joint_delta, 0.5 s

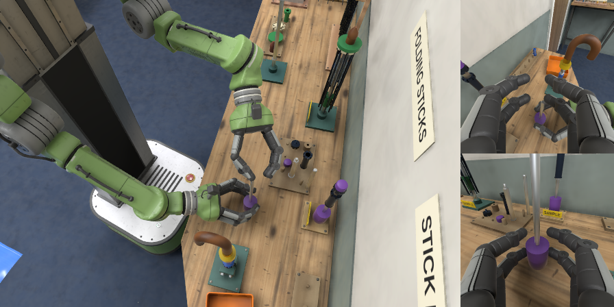R joints -4 -15 16 62 110 -37 -14, 520 -37 48, 76 57 -31, 60 -80 0, 29, tips 18 -23 147, 18 22 147, -18 23 147, -18 -23 146. L joints -11 -21 35 88 61 -68 58, 531 -33 221, 53 -68 -50, -79 -61 -1, 22, tips 18 19 147, 18 -19 147, -18 -19 147, -18 19 147. Torso joints 783. Base. Camera 633 -322 832, -26 43 -87, 88 48 -2

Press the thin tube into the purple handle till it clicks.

R500501499499501500499501t500500500i500500500m500492498r500509497 L511514491483511501481499t500500500i500500500m500500500r500500500
